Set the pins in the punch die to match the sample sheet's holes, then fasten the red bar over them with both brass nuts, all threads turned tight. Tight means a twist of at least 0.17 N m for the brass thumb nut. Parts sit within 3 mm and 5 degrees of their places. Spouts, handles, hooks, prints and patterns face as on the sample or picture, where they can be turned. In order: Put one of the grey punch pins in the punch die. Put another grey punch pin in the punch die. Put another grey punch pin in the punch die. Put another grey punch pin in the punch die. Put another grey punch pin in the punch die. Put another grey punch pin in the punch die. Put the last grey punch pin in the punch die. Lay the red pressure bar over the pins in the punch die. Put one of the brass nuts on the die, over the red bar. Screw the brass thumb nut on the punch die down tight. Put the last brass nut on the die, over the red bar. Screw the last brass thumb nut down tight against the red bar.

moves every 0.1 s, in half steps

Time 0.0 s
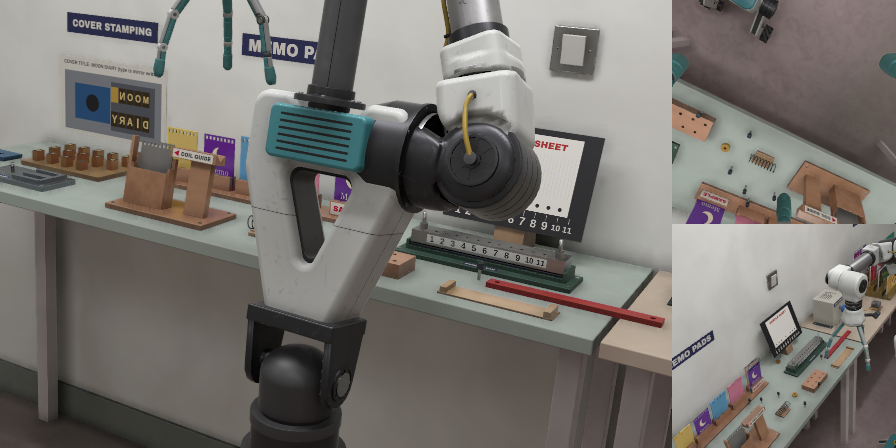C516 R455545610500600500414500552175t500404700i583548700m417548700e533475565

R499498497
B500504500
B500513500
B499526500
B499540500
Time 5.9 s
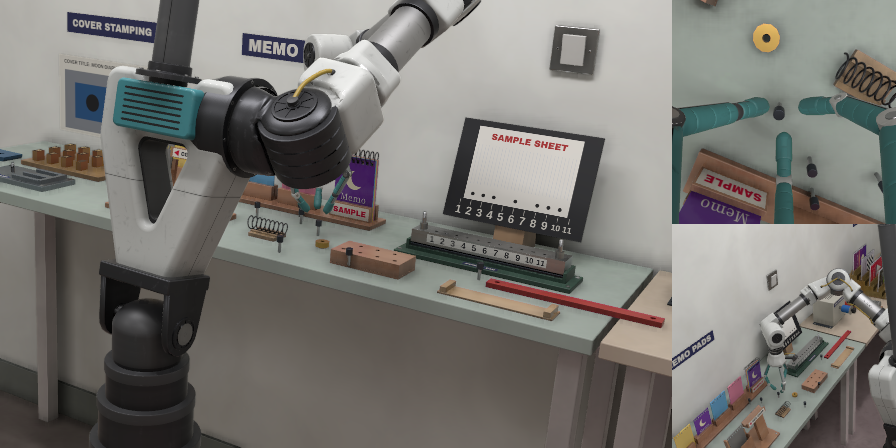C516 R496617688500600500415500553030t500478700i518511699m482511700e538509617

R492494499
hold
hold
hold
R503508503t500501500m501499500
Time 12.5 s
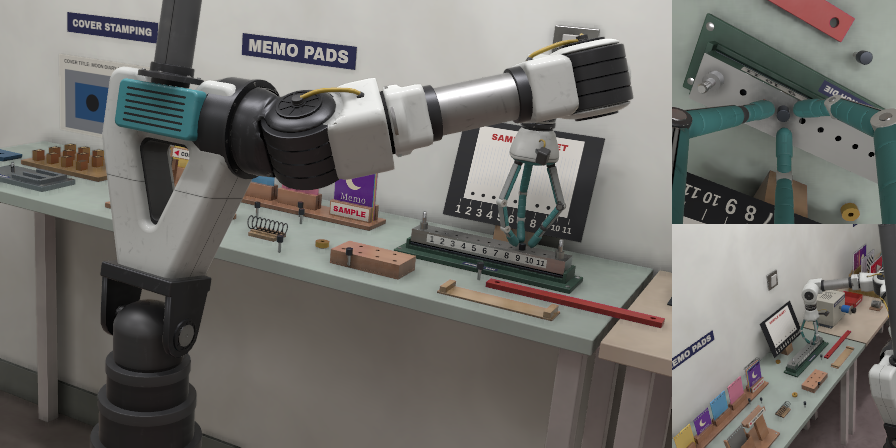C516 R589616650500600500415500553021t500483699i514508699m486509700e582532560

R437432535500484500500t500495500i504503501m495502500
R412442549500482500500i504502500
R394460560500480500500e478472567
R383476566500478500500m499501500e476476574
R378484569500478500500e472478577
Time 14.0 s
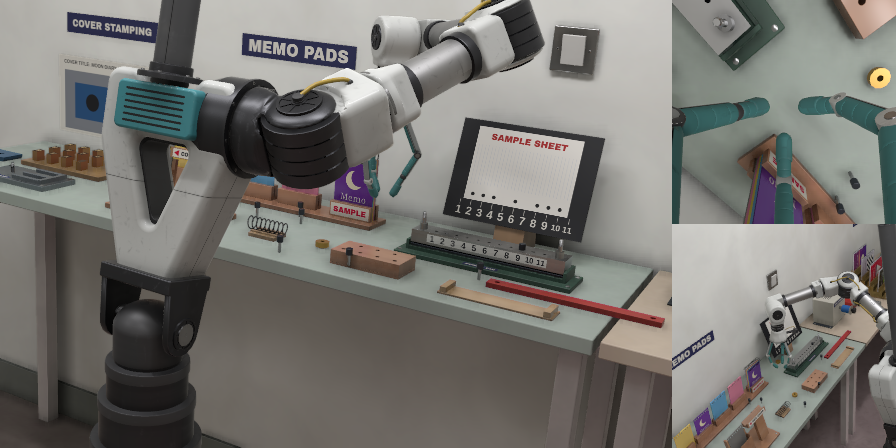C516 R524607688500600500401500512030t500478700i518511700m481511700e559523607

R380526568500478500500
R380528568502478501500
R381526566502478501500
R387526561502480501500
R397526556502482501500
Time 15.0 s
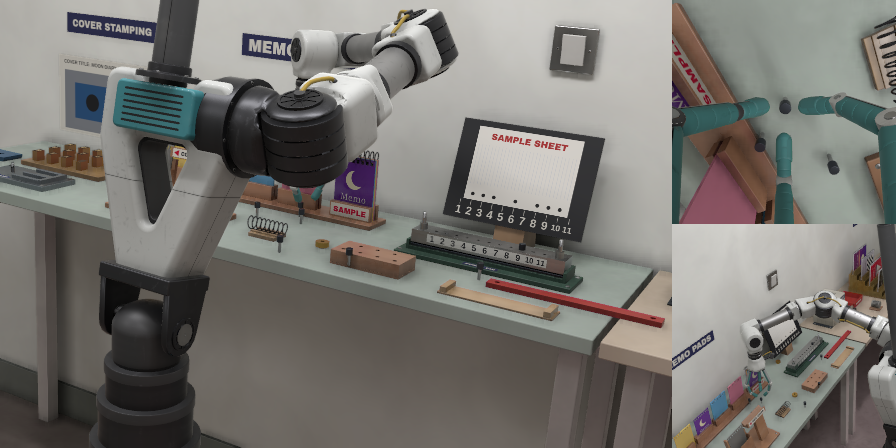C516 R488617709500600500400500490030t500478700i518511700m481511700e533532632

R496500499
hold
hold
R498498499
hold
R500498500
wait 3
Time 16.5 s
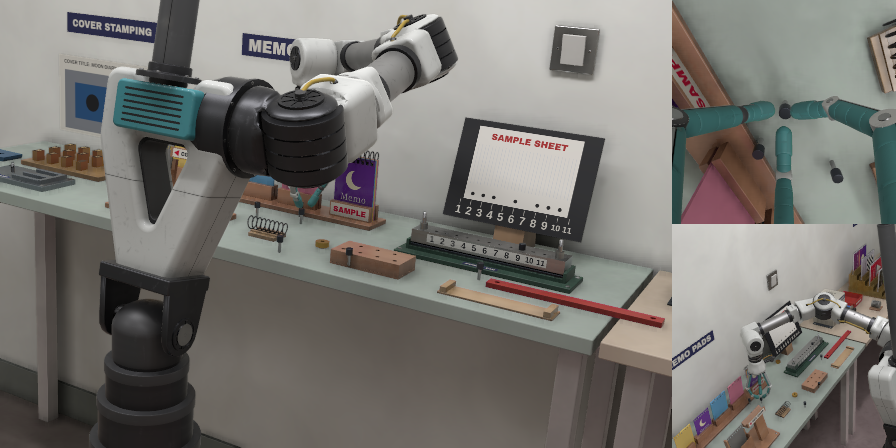C516 R488622709500600500400500490013t500486697i510506697m489506697e533534633

R496522499t500498502i502501502m498501502
R496514499t500501501i500500502m500500502
Rt500505500
Rt500505500i496498500m504498500
R498500499t500504500i497498500m503498500
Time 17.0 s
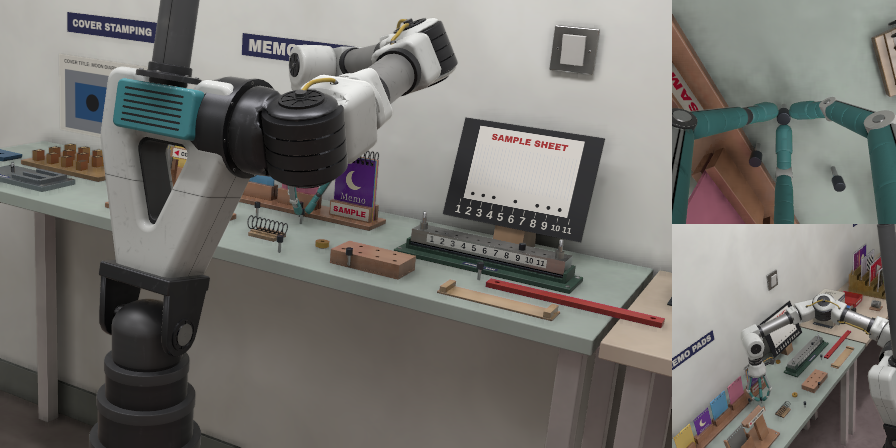C516 R488625709500600500400500490012t500488699i510506699m489506699e533535633

Rt500503499i496498499m504498499
Rt500508497i489494496m511493496
Rt500514495i482490492m519489492
Rt500515494i480489491m520488491
R499488497i481489491
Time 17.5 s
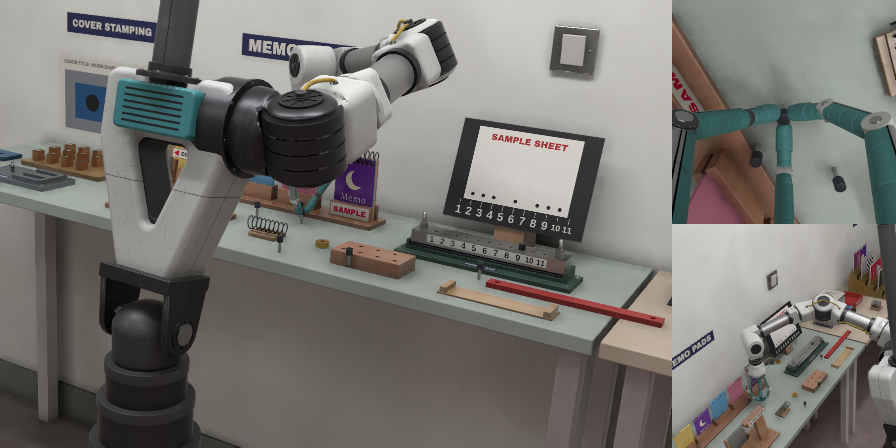C516 R488625709500600500400500490007t500490698i508505699m491505699e533535633

R501472496
R519452490500496500500t500513495
R543436479500494500500
R575434468500490500500
R601444455500488500500e571468445
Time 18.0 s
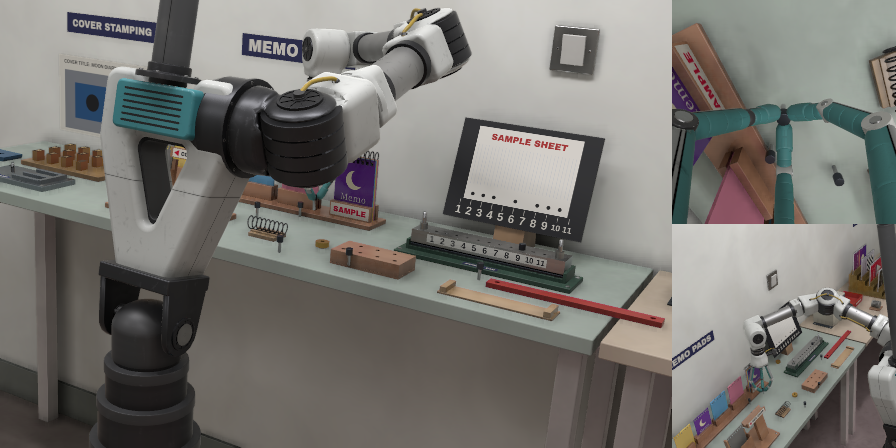C516 R496615706500600500401500487007t500490698i508505699m491505699e538531629

R618458449500486500500
R626472445498486499500
R628478444498486499500
R629484442498486499500
R628484440498486499500
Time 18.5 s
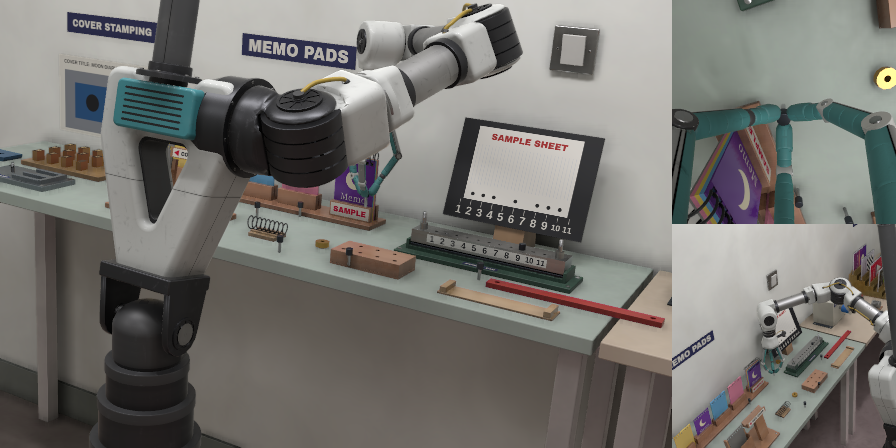C516 R522610695499600500403499477007t500490698i508505699m491505699e555527614

R627484437501486498500
R624486434501486498500
R621488429501486498500e561500412
R619490424498486499500
R616492419498486499500
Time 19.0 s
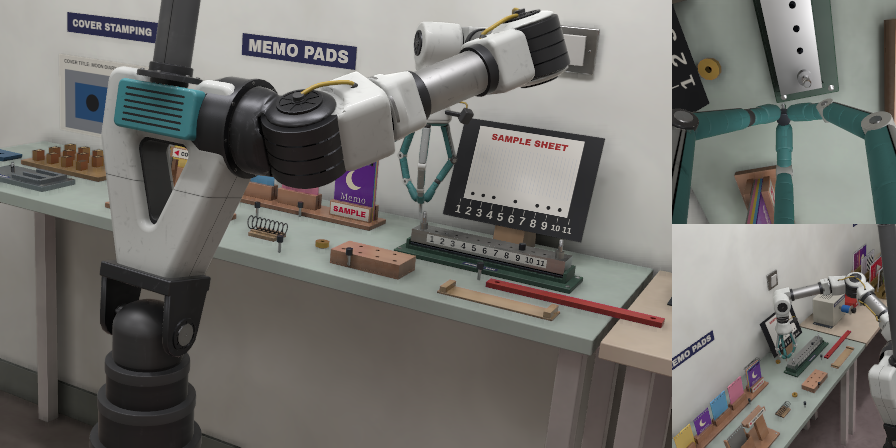C516 R548608680500600500406500467007t500490698i508505699m491505699e569527595

R613494415498486499500
R612496413498486499500
R611496410498486499500
R611496410500486500500
R605502414501486498500e531518407
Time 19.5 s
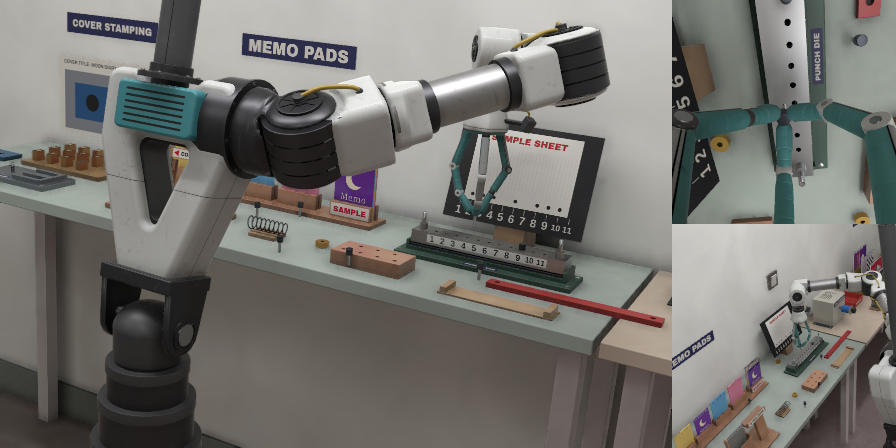C516 R571607662499600500409500458007t500490698i508505699m491505699e579531575

R596508422501488498500
R575516438
R551524459498494499500
R528522476498498499500m520488490
hold
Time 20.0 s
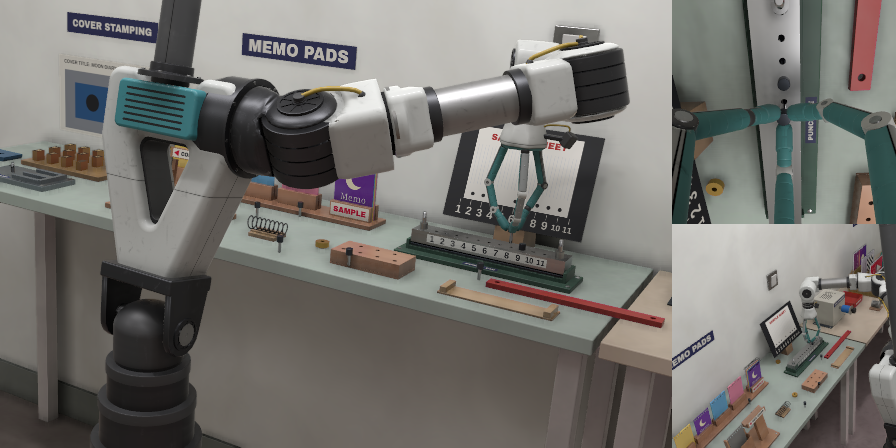C516 R584611652500600500412500453007t500490698i508505699m492505699e582534563

hold
hold
hold
R496502501
R493508502
R494514500
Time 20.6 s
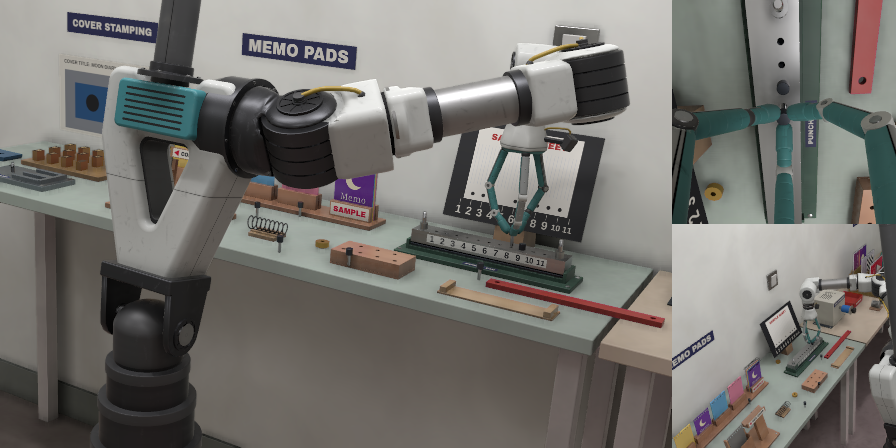C516 R584613652500600500412500453007t500490698i508504699m492505699e582535563

R496518501
R498522499
R498526499t500510497i486492494m514490493
R498520499t500503499i495497498m505497498
R498512499t500499500i501500500m500501500
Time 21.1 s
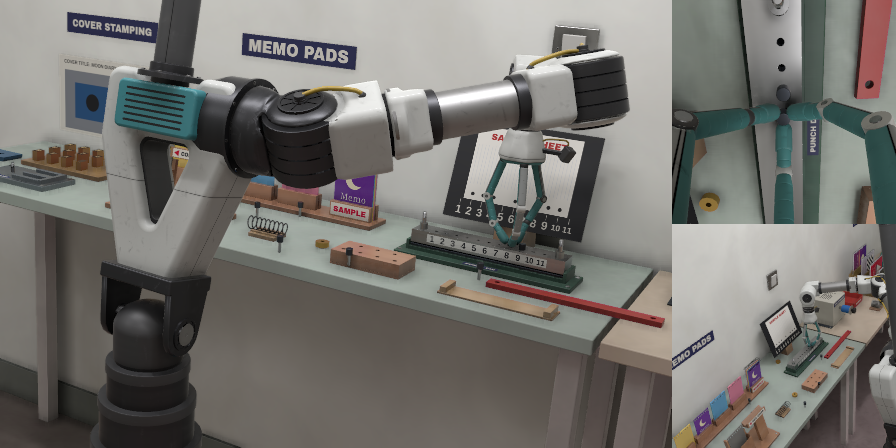C516 R584618652500600500412500453008t500489699i509505699m491505699e583536563

Rt500499500i501501500m499501500
Rt500499500i501501500m499501500
Rt500498500i502501500m498501500
Rt500497500i503501500m498501500
Ri503502500m497501500
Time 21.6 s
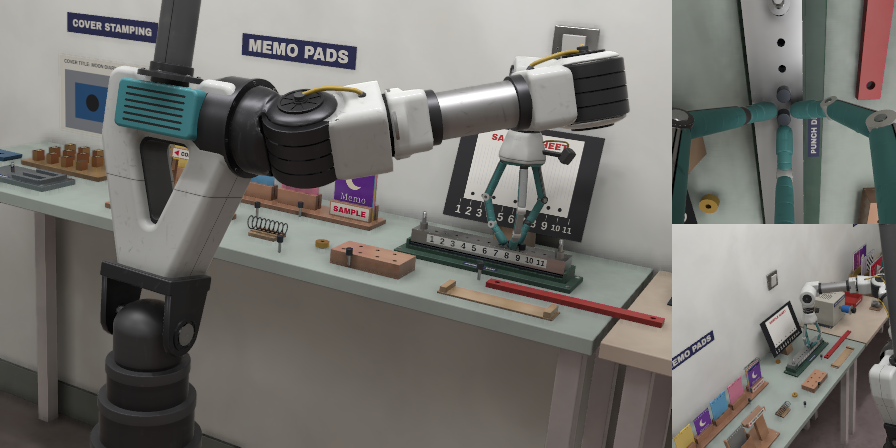C516 R585618652500600500412500453016t500485699i512507699m488507699e583537563

Rt500498500i503502500m497501500
R496488499
R496474501t500498500
R485450505
R469426514500504500500
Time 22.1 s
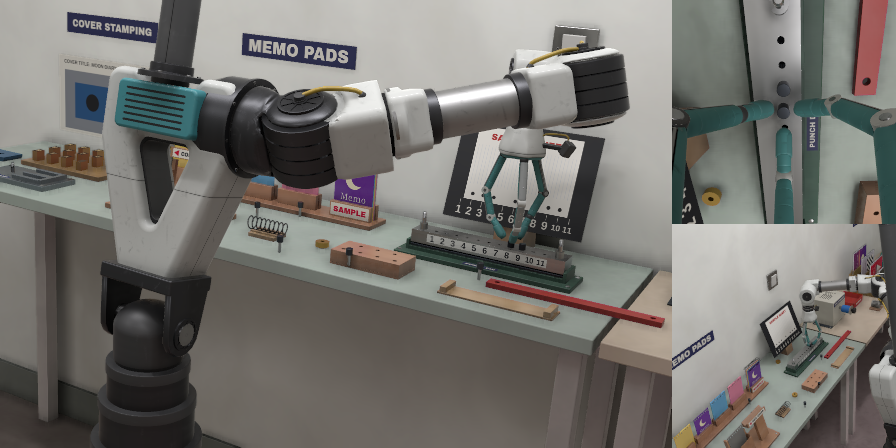C516 R584615652500600500411500453021t500483699i515508699m486508699e583536563

R443418528500506500500t500495500i504503500m495503500e483462530
R412432543500508500500e481462548
R389458556500508500500e474464565
R375484564500508500500t500499500
R372502567500508500500
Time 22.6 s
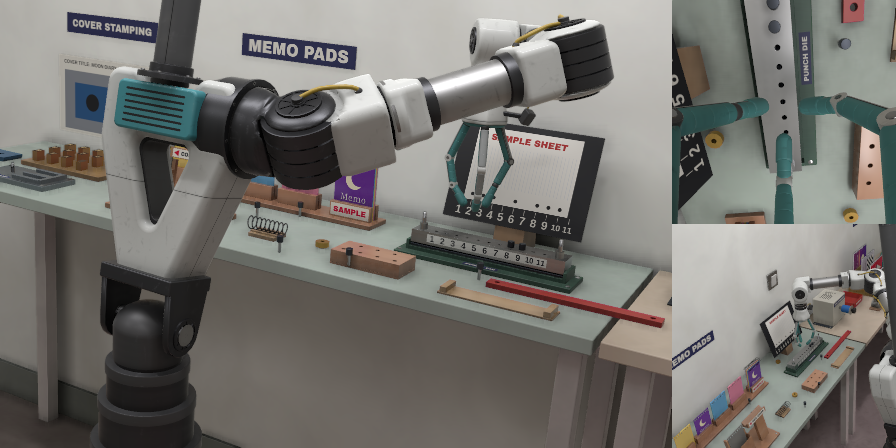C516 R565604663500600500409500458031t500478699i519511699m481511699e578528572

R369510568500508500500
R368512567500508500500
R368512567500508500500
R368514567502508501500
R368514567502508501500e447498594
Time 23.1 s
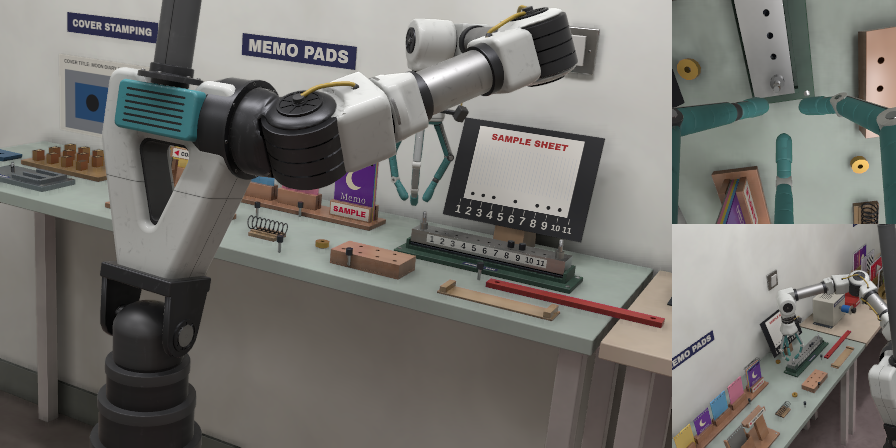C516 R539607677500600500407500464031t500478699i519511699m481511699e570526592

R368514567502510501500e439494593
R368514567502510501500
R368516565500510500500
R369516568500508500500
R369514568500508500500
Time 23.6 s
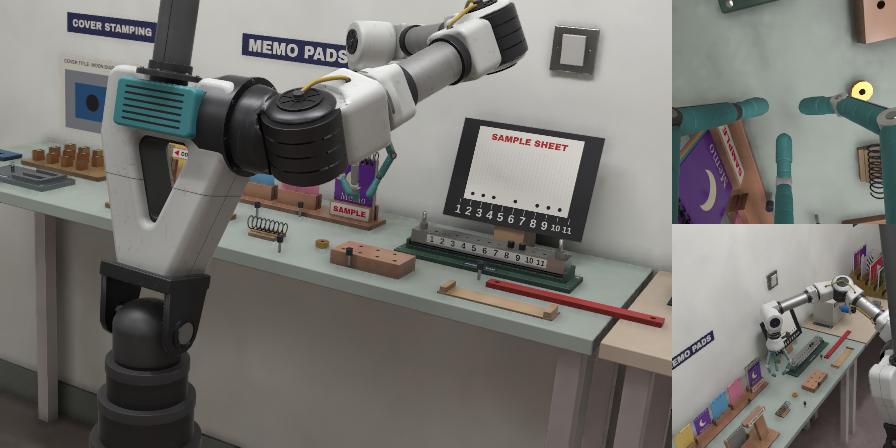C516 R513610691501600499405500470031t500478699i519511699m481511699e556525612

R369514568502508501500
R370512566502508501500
R370514566502508501500
R368514565502508501500
R368514567502508501500
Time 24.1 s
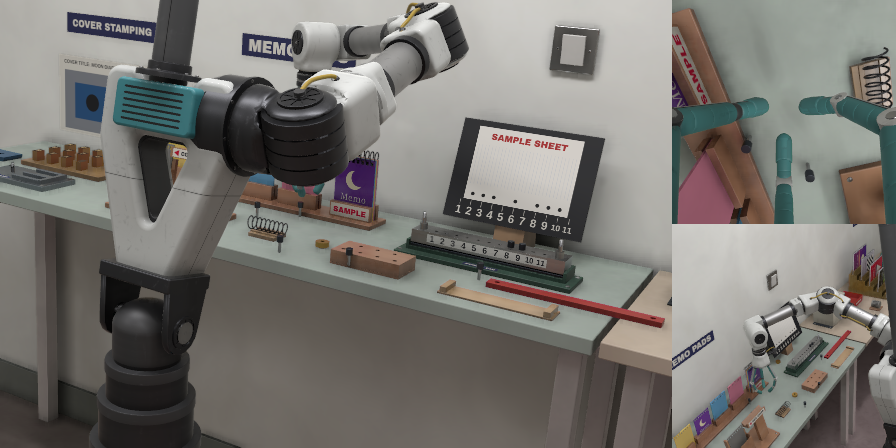C516 R487613705500600500403500475031t500478699i519511699m481511699e536529629

R373514563502508501500
R384516558502508501500
R404516548502506501500
R430516536
R456512522
